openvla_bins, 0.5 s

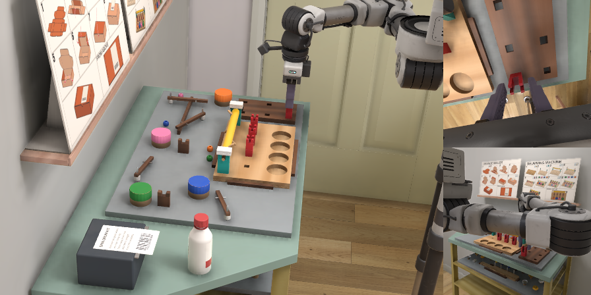R 184 -128 1985, -5 86 50, 14 -49 86, 38. Base. Camera 953, 4 -86 -50

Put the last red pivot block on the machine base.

127 144 137 126 130 128 88 128 128 128
